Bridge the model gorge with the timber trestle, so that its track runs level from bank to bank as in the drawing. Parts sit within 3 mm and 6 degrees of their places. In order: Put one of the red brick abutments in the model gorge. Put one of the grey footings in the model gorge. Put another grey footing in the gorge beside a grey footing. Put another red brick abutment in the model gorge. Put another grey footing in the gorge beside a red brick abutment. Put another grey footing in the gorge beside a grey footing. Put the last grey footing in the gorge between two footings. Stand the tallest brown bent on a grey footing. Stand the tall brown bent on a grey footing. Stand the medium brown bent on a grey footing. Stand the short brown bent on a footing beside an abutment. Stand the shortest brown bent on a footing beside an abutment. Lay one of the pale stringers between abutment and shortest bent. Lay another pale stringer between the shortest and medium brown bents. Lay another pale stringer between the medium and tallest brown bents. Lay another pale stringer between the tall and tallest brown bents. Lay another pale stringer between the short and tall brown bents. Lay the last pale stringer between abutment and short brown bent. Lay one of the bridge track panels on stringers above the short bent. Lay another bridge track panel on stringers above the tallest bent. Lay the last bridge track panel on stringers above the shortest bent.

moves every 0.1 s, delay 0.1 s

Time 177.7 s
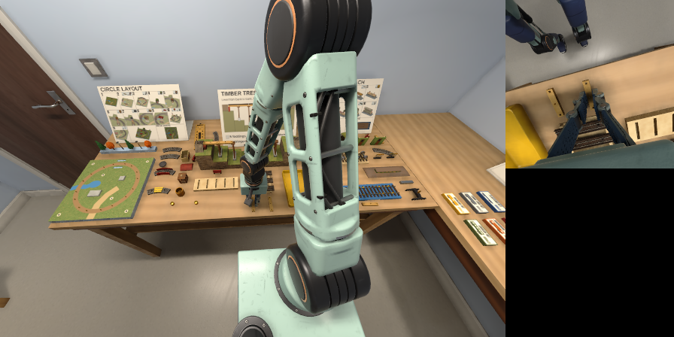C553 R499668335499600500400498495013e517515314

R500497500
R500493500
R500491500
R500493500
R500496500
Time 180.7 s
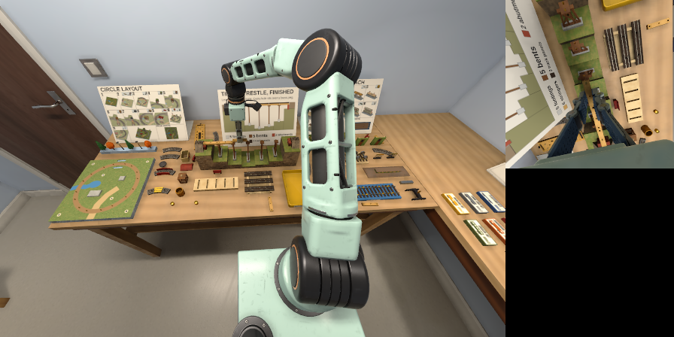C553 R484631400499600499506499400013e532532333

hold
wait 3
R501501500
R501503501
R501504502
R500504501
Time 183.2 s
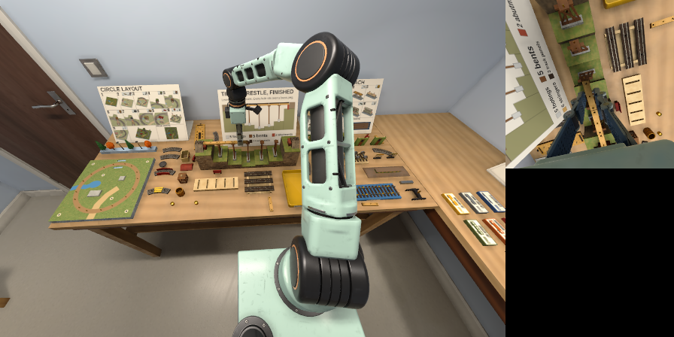C553 R485633400499600499506499400021e533532333

R529476487500508500540
R542482481500510500540
R547490478500511500540e526478473
R548496478499512500538e525481473
R549499478499513500500
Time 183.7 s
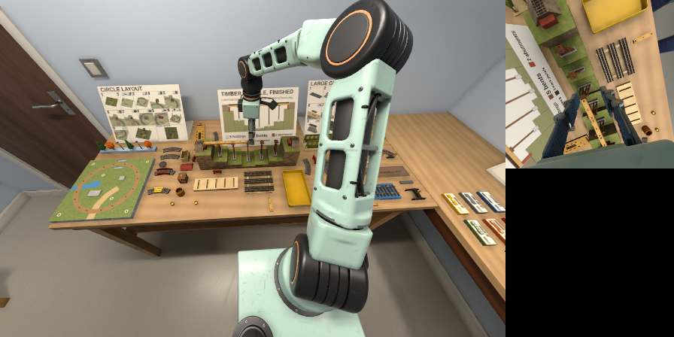C553 R504623392499600500489500401064e544518319

R549500478499513500500
R550502477499514500500
R549502477499515500500
R548502477499515500500
R549502477499516499500
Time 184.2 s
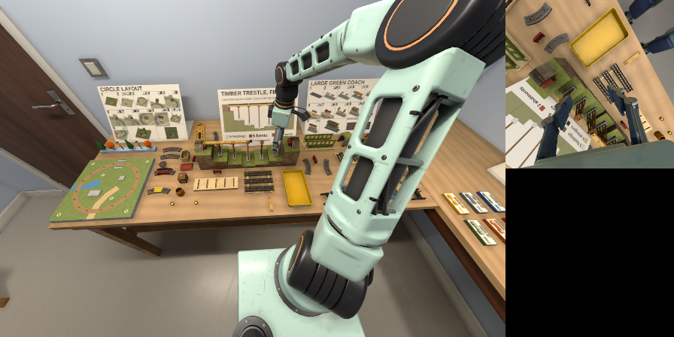C553 R531624379498600500463500407081e551510304

R549502478499516499500
R549502478499516500500
R549502478500517500500
R549502477499517499500
R549502477499517499500
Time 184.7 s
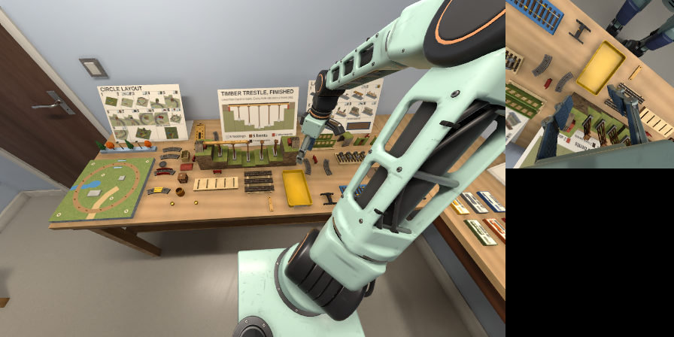C553 R558626367499600500436499424081e555506293

R549502478500517499500
R549502477500516499500
R549502477499516500500e513501490
R548502478499516500500e515502492
R549502478499516499500e513502493
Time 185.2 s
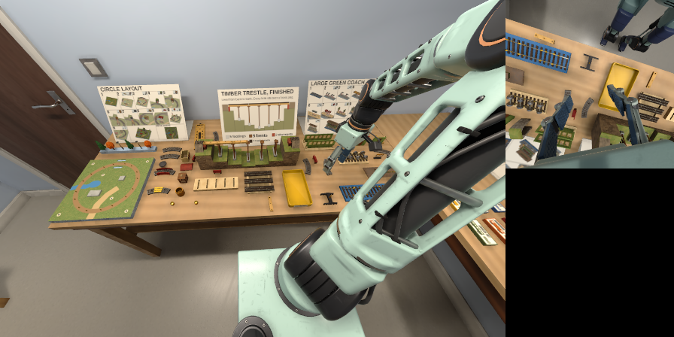C553 R585627354498600500415498448081e561506287

R548503477500515499500
R548505477500515499500
R548508478499515499500
R546514479499514499500
R544522479500513499500
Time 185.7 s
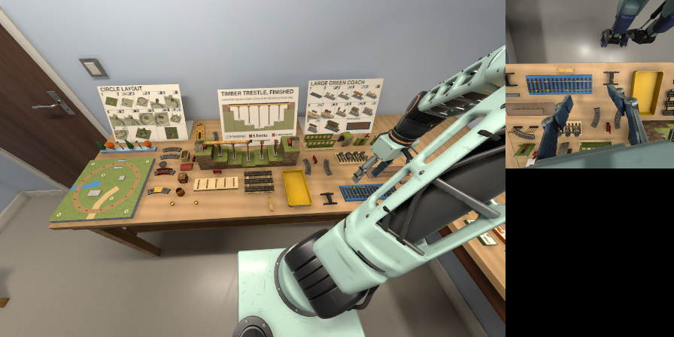C553 R612630342499600499403499475081e570510286

R539531482500513499500
R531539486500512499500
R522543490500510499500
R513542494500508499500
R505535497500506499500
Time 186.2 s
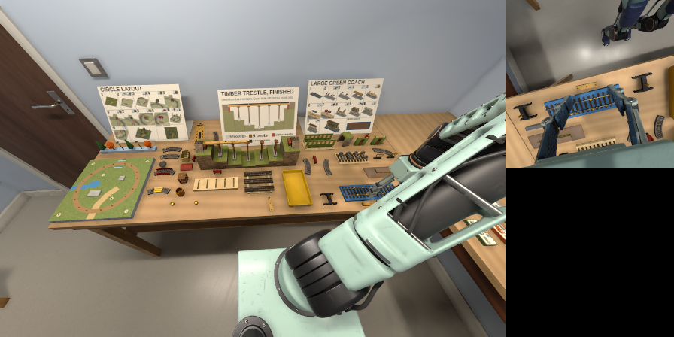C553 R629652333498600499400498498081e585521290

R501525500
R500515500
hold
R499501501
hold
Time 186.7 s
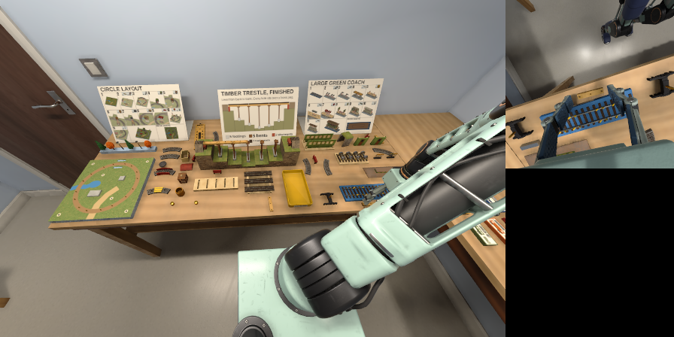C553 R630659333499600500400499501081e588524293

hold
hold
R500506502
R500513505
R501518504
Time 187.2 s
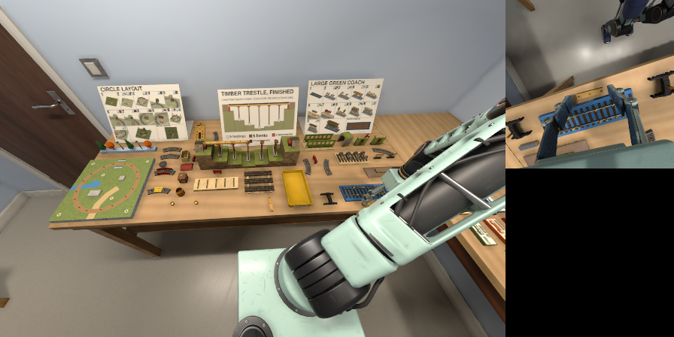C553 R630662334499600500400499501081e589526294

R501518502
R500514500
R500508501
R500503500
hold
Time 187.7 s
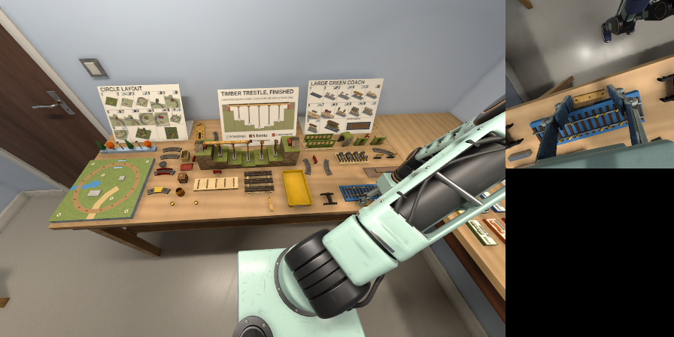C553 R630668335499600500400499501081e592530297

R500500500500500499483
R500500500
R500500500500500500500
hold
R500499500
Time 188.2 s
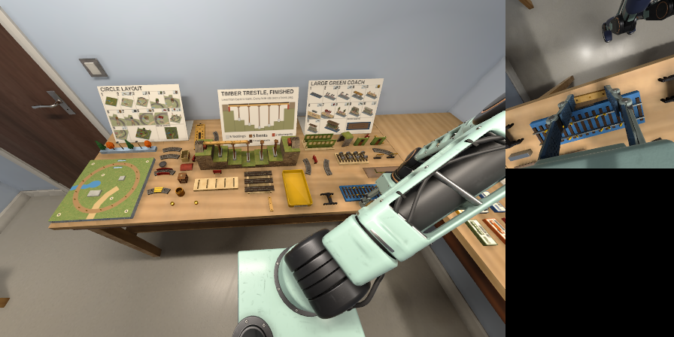C553 R630668335499600500400499501068e591530297

R500495500
R500491500500500500494
R500492500
R500495500
hold
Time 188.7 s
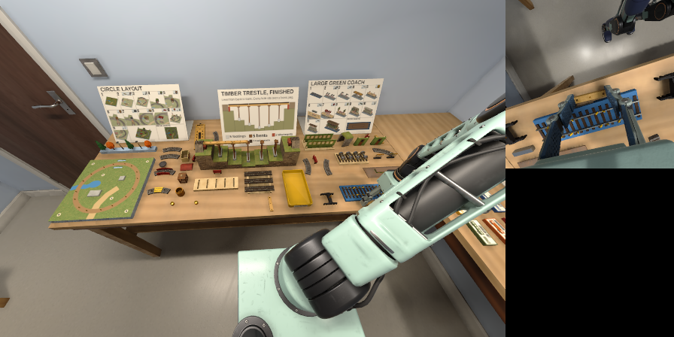C553 R630665335499600500400499501068e590528296

R500499500
hold
hold
R500489501
R500476501
R500463500
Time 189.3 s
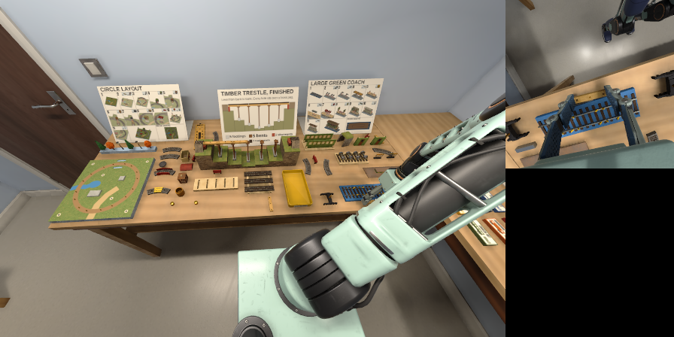C553 R630660335500600500400500501068e588525294

R499457502e485480485
R496459512
R492468523499499501500
R488491535499498501500
R487512542499498500500
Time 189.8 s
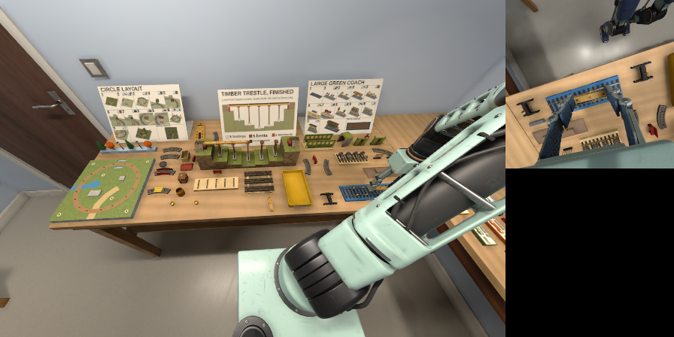C553 R627643344499600499400499499068e581519293

R486523544500498500500
R486525544500498500500
R486525542500498499500
R486526541
R488527535501498499500
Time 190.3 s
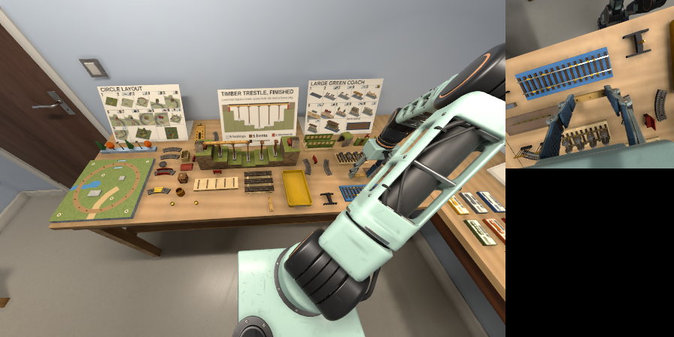C553 R619656368499600497400499496068e583532311

R492527526
R496523513
R499518504
R500510500
hold
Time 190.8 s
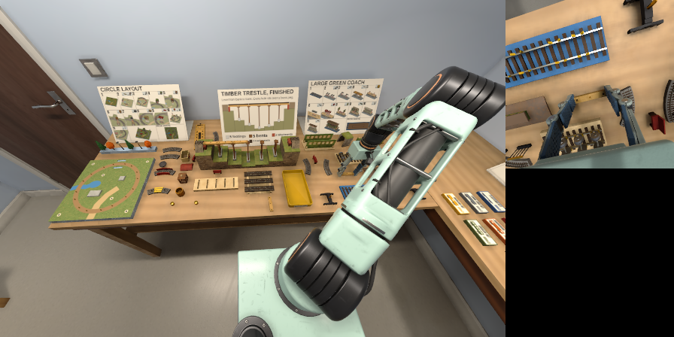C553 R617667375500600498400499495068e584540318

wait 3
R500501500
R500502500
R500503500
R500504500
R500504500
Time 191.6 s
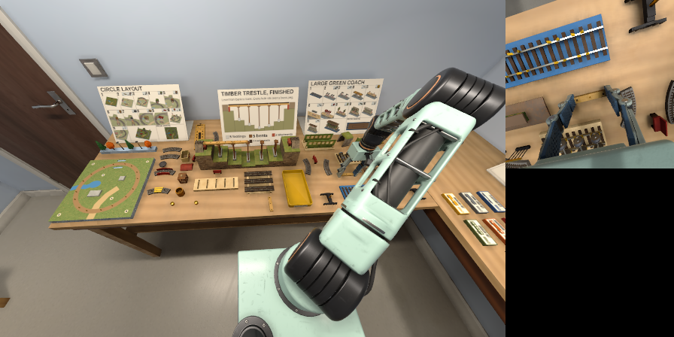C553 R617668375500600498400499495068e584541318

R500503500
R500503500
R500500500
hold
hold
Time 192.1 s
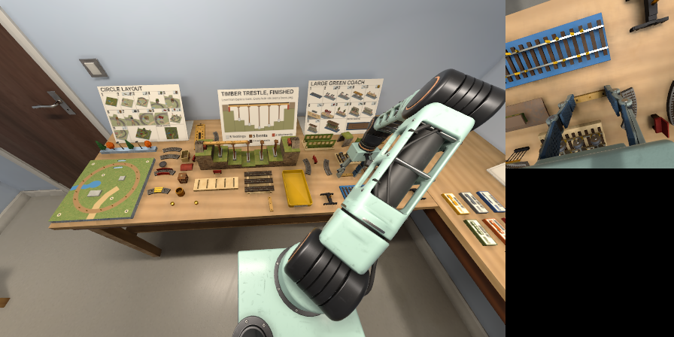C553 R617669375500600498400499495068e585541318

hold
hold
hold
R500500500500500500514
R500500500500500500510
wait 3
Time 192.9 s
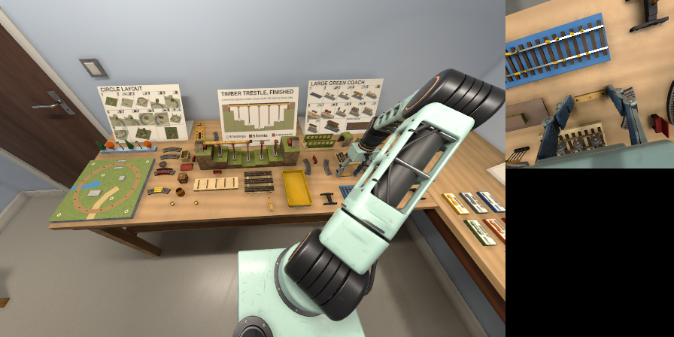C553 R617669375500600498400499495078e585541318

R500496500500502500500
R500489500500505500460
R500487500500512500460
R500490500500520500460
R500493501500524499463
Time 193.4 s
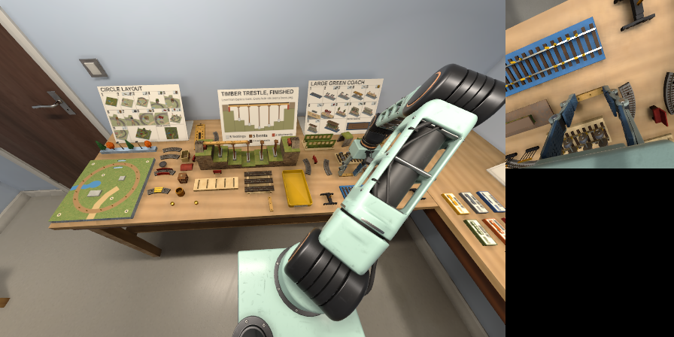C553 R617664375499600498401499513047e582538318

R500495501500524499500
R500496500500524500500
R500495500501524500500
R500495500501525499500
R500496500500525499500
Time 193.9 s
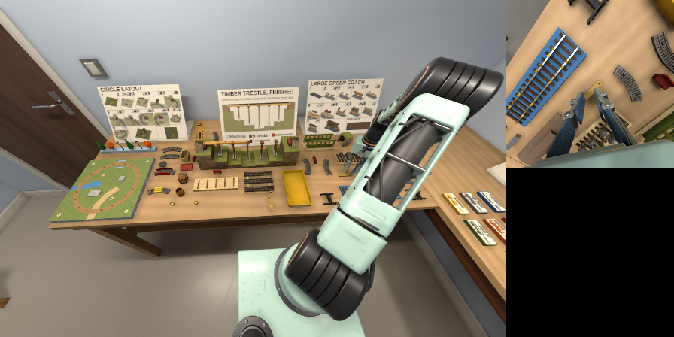C553 R617661375499600499418500557024e578536320

R500496500500524500500
R500496500500524500500
R500496500500524499500
R500496501500525499500
R500495501501525500500
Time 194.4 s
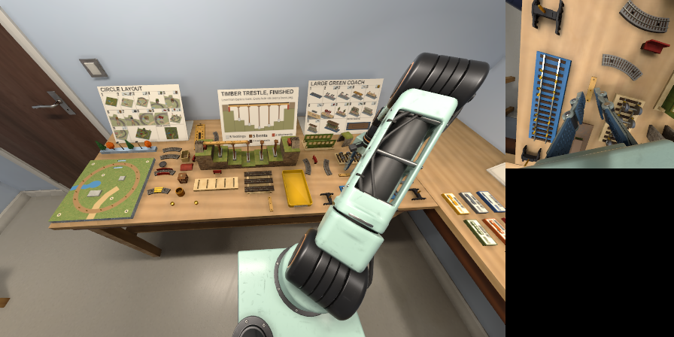C553 R617659375500600499453501588024e574535322

R500494501501524500500
R500495500500523500500
R500495501500522499500
R500500501500517499500
R500507500500508500500
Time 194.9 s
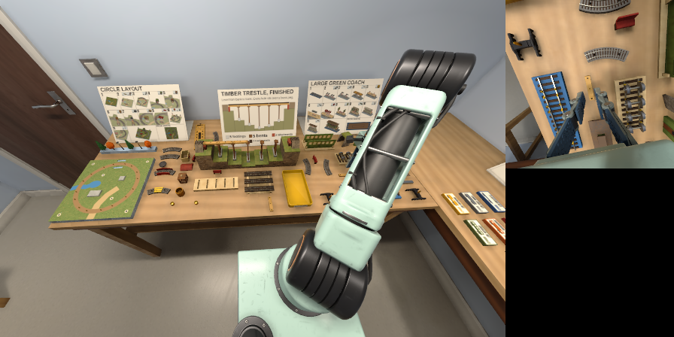C553 R617657376500600499493501600024e570534324

R501509500
R501504500500500500500
hold
hold
hold
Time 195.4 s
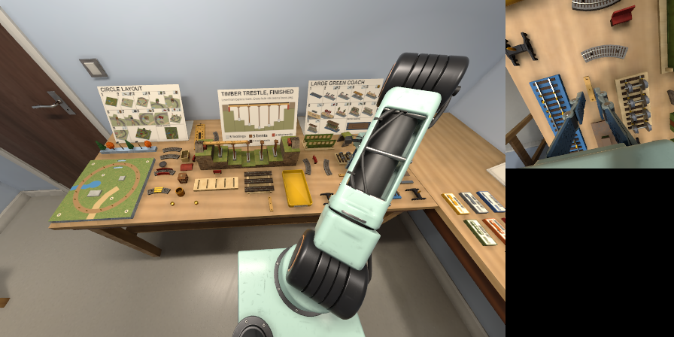C553 R617659376499600499495501600024e570535325

R499508499
R498515499
R498519500
R499518501
R500513500
